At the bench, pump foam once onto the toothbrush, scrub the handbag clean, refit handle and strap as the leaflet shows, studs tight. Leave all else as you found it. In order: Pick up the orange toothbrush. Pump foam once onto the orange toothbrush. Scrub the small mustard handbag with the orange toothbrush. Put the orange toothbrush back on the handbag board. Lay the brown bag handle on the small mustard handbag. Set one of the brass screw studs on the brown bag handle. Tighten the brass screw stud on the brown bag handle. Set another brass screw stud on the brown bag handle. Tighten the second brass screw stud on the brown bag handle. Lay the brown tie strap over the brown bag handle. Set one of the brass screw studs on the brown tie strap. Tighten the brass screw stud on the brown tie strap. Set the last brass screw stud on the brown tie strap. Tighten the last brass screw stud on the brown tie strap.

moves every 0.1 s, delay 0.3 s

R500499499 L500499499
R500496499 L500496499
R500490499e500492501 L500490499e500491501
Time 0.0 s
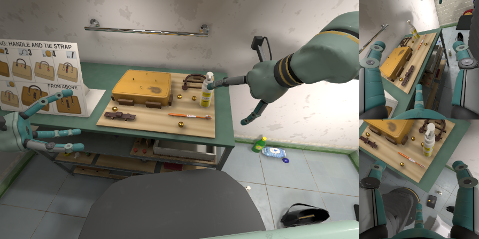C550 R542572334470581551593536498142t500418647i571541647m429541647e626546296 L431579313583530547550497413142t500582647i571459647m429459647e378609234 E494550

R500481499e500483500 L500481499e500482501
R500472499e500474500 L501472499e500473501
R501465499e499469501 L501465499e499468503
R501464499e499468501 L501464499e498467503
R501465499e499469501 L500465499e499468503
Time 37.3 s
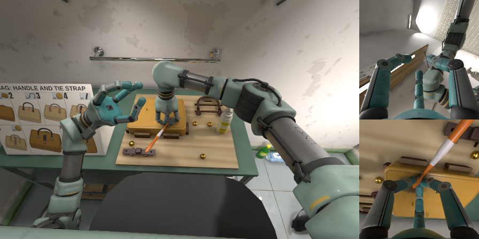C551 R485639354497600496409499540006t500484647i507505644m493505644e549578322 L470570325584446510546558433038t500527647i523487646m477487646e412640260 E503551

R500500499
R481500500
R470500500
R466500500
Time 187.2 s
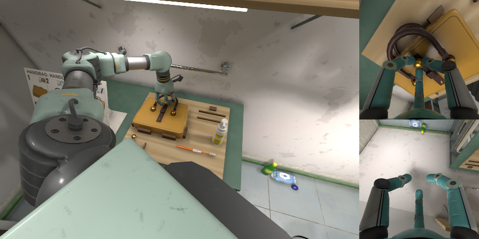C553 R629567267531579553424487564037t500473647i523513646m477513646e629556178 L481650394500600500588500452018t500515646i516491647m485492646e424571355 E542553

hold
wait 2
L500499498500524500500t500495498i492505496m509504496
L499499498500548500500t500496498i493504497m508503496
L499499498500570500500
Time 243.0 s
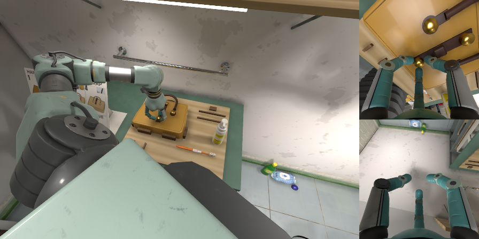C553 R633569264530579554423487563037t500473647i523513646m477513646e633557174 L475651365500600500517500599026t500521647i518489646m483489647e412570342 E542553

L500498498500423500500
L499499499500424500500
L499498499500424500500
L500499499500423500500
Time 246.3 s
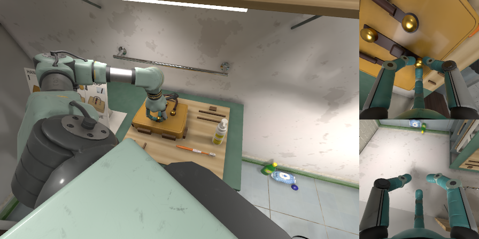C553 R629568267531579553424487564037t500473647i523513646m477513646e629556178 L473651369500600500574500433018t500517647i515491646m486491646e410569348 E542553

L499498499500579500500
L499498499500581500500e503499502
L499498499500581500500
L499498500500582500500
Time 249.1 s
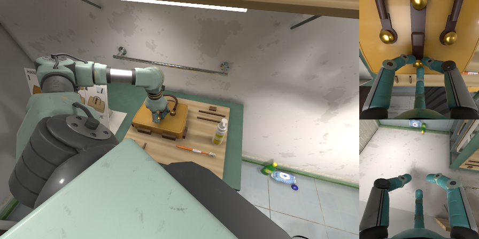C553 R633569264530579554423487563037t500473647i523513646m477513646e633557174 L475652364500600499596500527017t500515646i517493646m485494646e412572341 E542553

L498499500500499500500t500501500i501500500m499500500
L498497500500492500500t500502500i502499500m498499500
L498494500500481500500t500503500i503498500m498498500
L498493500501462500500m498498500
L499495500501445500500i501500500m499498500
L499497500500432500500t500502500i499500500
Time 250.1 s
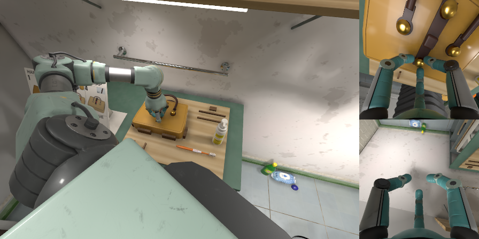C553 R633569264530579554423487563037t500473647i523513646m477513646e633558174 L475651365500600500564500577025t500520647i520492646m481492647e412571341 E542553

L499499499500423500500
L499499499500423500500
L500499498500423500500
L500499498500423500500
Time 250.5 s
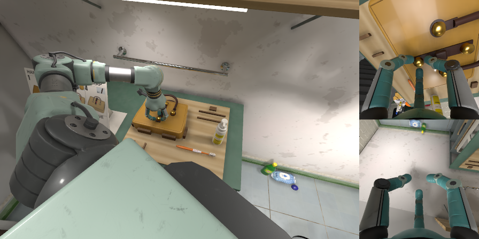C553 R633569264530579554423487563037t500473647i523513646m477513646e633558174 L475651365500600500497500600026t500521647i519490646m481490647e412570341 E542553

L500498498500423500500
L499498499500423500500
L499498499500423500500
L499499499500423500500
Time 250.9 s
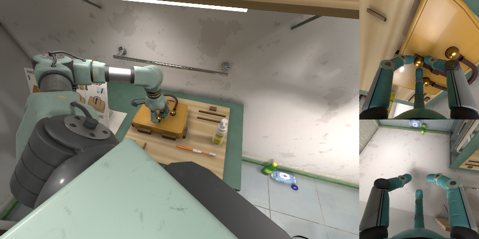C553 R633569264530579554423487563037t500473647i523513646m477513646e633558174 L475651365500600500424500564026t500521647i519490646m481490647e412570341 E542553

L500499499500423500500
L500499499500423500500e503497503
L501499499500423500500
L500499499500423500500
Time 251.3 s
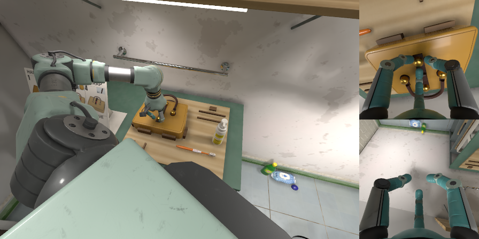C553 R633569264530579554423487563037t500473647i523513646m477513646e633558174 L475651365500600500403500476026t500521647i519490646m481490647e412570342 E542553

L500499499500423500500
L500498499500423500500
L500498499500423500500
L500498499501423500500
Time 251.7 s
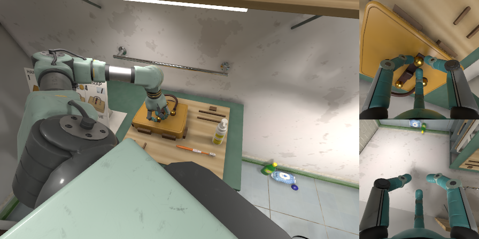C553 R629568267531579553424487564037t500473647i523513646m477513646e629556178 L472650370500600500452500412026t500521647i519490646m481490647e410568348 E542553

L500499499501426500500
L500502499501439500500
L500504499500455500500
L500504499500474500500
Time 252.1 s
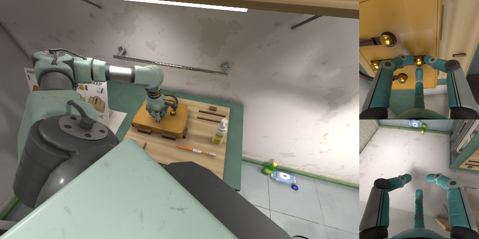C553 R629567267531579553424487564037t500473647i523513646m477513646e629556178 L473650370500600500523500403026t500521647i519490646m481490647e410567348 E542553

hold
hold
hold
hold
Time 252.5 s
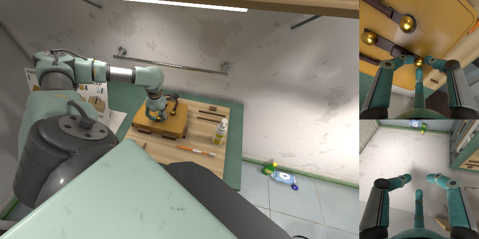C553 R629567267531579553424487564037t500473647i523513646m477513646e629556178 L473651370499600500572500431026t500521647i519490646m481490647e410568348 E542553

Lt500496500i497501500m504502500
Lt500495500i496502500
Lt500495500m505502500
Lt500499500i496502501m500500499
Lt500498499i499500500m503502499
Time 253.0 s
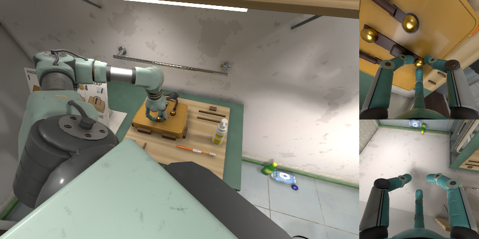C553 R629567267531579553424487564037t500473647i523513646m477513646e629556178 L473651370499600500574500433024t500519647i518490646m482490647e410568348 E542553

Lt500494497i495503497m507505496
Lt500490495i491506494m512507494
Lt500489495i488507493m513508493
Lm512507494
hold
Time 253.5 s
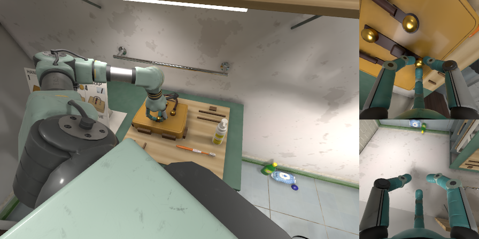C553 R629568267531579553424487564037t500473647i523513646m477513646e629556178 L473651370499600500574501433020t500518647i515491647m484491647e410568348 E542553

L500498499500503500500
L499498499500521500500
L499498499500542500500
L499498499500560499500
L499498499500568499500
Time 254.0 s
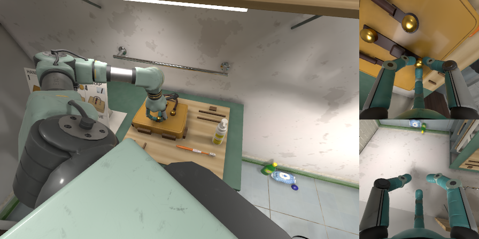C553 R629567267531579553424487564037t500473647i523513646m477513646e629556178 L473651370499600500573500432017t500517646i515492646m486491646e410568348 E542553

L498498499500571500500i491508495
L498499499501572500500
L498499499501572500500
L499498499500572500500
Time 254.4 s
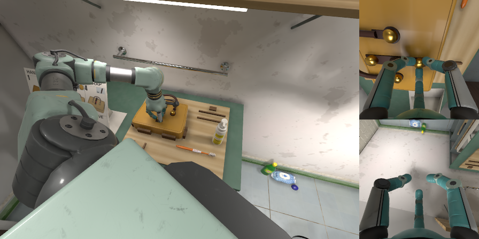C553 R629568267531579553424487564037t500473647i523513646m477513646e628556178 L473651369500600500512500401017t500516646i514491646m485491646e410568348 E542553

L499499499500572500500
L500499500500572500500t500491496m515501494
L500499500500571500500i488508493m517497494
L500499500500571500500i487509492m515495495
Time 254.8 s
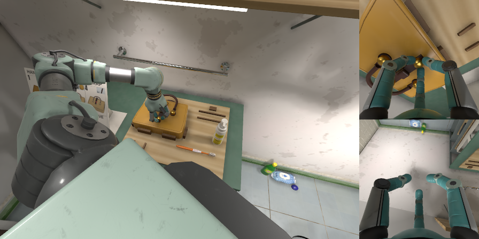C553 R629567267531579553424487564037t500473647i523513646m477513646e629556178 L472651369500600500447500415018t500516646i516492646m483496646e409568348 E542553

L500499500500571500500i487508493m515496495
L501498499500572500500
L500499499500572500500t500493497i488512493m515496495
L500498498500569500500i490516492
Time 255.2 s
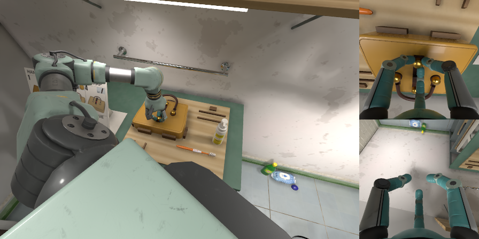C553 R629567267531579553424487564037t500473647i523513646m477513646e629556178 L472651370500600500401500486018t500515646i516489647m485495646e409569348 E542553

L499498497500550500500t500492496i492520492m512497496
L498498497500529501500
L497498498501512501500m507500497
L496498499
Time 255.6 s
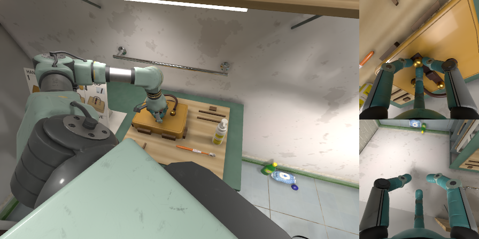C553 R629568267531579553424487564037t500473647i523513646m477513646e629556177 L473651370501600500413501550018t500516647i512483646m488492645e409569347 E542553

Lt500489495m505504497
hold
L496498500500509501500t500485493i494521492m507507496
L496498500500526501500t500484492i494521491m508507495
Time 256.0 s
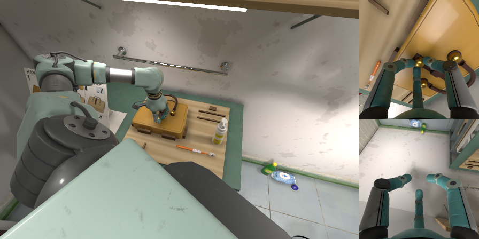C553 R629568267531579553424487564037t500473647i523513646m477513646e628556178 L473651370501600500423501564017t500518647i510487645m491488645e409569347 E542553

L497498500500542501500m508507495
L497498500500552500500t500486493m509507495
L499498501500550499500m512508493
L501498501500540499500i491506495m518510491
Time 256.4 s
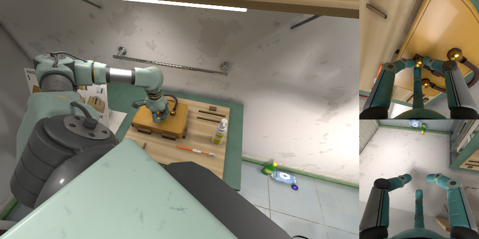C553 R629568267531579553424487564037t500473647i523513646m477513646e628556178 L472651369500600499438500578017t500518647i512490645m487489646e409569347 E542553

L501500499500529500500i494495501m520512489
L500499498500521500500i494492502m519513489
L500500497500518500500i493491501m517513490
L500500497500517500500i491491499
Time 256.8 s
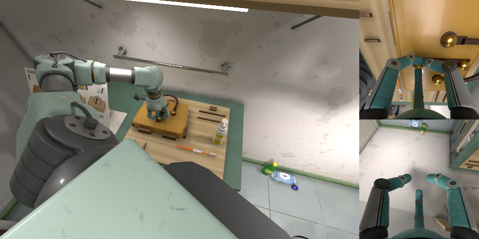C553 R630567267531579553424487564037t500473647i523513646m477513646e629556178 L473651370500600500480501598015t500514645i512505641m484489647e410569347 E542553

L500501497500520500500t500491496i489491498m518513489
L500501497500527500500t500492496i488491498
L500501496499532500500i488490498
L500501496499534500500
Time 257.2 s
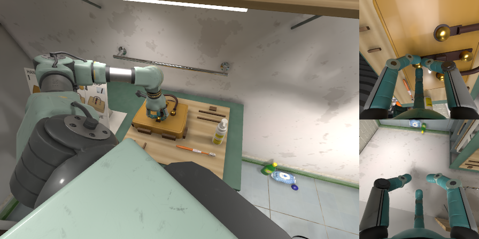C553 R629568267531579553424487564037t500473647i523513646m477513646e629556178 L472651371500600500497500600014t500512644i513503643m483491647e409570347 E542553

L500501496499532500500t500494497i487491497
L500501496499531499500i486492497m523508488
L500502495499529499500t500495498i486494496m524506487
L500502495499528500500t500496499m525505487
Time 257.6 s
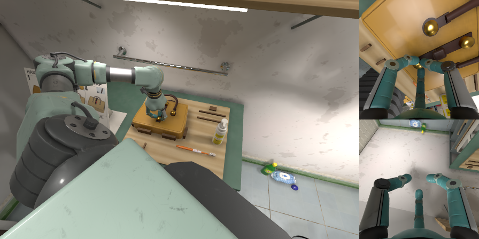C553 R629568267531579553424487564037t500473647i523513646m477513646e629556178 L472650371499600500530500595013t500511644i513499644m481495647e410570347 E542553

L499502495499526500500m524503488
L498503496499524500500t500495498i488504494m517501493
L498503496499522500500t500495497i488506493m517501493
L498503496499521500500i488507493m518500493
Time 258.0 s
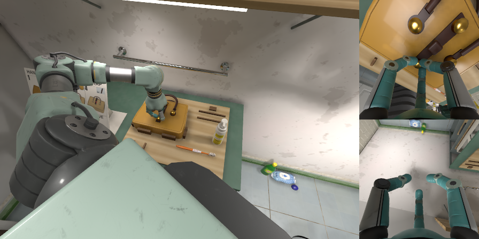C553 R629568267531579553424487564037t500473647i523513646m477513646e629556178 L473650371500600500561500579011t500510644i513494645m483500645e409570347 E542553

L498503496499517500500
Lm518498493
L498503496500505501500m518497493
hold
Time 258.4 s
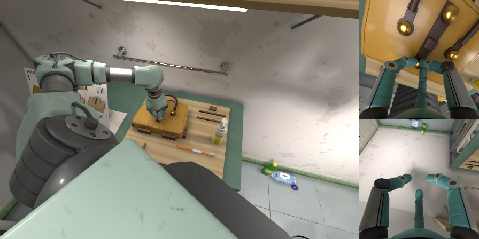C553 R629568267531579553424487564037t500473647i523513646m477513646e628556178 L473650371500600500578500563010t500510643i512494644m483502645e409570347 E542553

hold
Li489508493m519495493
L498503496499500500500t500496498i492507495m513500495
L498501498t500499500i497502499m505499499
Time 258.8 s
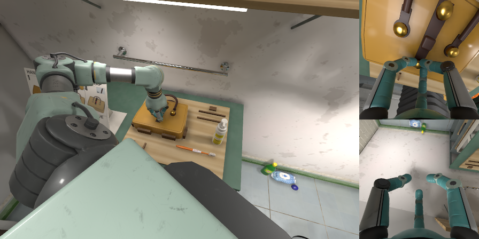C553 R629568267531579553424487564037t500473647i523513646m477513646e628556178 L473650371500600501581500559010t500510643i512493644m484503644e409570347 E542553

L498500500499499500500t500501500i500499500m499500500
L499496500499494500500t500502500i502498500m498498500
L499494499500486500500t500503500i503498500m497497500
L499494498500472500500t500504500i504498500m496497500
L499495498500458500500t500507501i505497501m497492501
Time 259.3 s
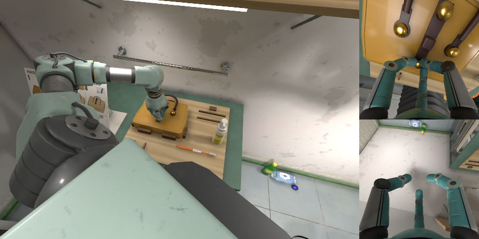C553 R629567267531579553424487564037t500473647i523513646m477513646e629556178 L473650371500600500580500560013t500511643i512493644m482503644e409570347 E542553

L499498498500446500500t500508502i504497502m499491502
L499499497500440500500i504498502m500491502
L499499497500439500500t500504502m500494501e502497502
L499499497500442500500
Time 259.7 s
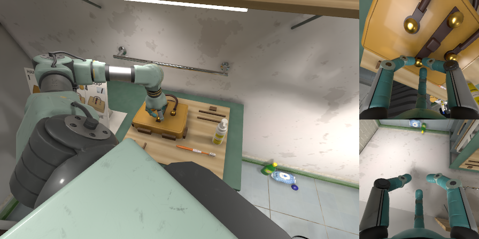C553 R629567267531579553424487564037t500473647i523513646m477513646e629556178 L473649370500600500553500585023t500518644i517490645m479496645e409569347 E542553

L499499498500450500500t500502501m500498500
L499499498500461500500
L499499498500475500500m500499500
hold
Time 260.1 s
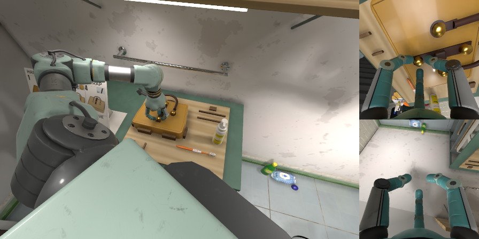C553 R629567267531579553424487564037t500473647i523513646m477513646e629556178 L473649370500600500498500600028t500522646i519489646m480490646e409568347 E542553

hold
hold
hold
L500500500
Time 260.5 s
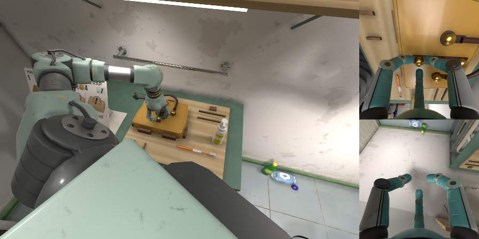C553 R629567267531579553424487564037t500473647i523513646m477513646e629556178 L472649370500600500471500596029t500523646i519489646m480489646e409568347 E542553

L501500500
L501502500500500501500
L501503499
L500504499
L500503499500500500500
hold
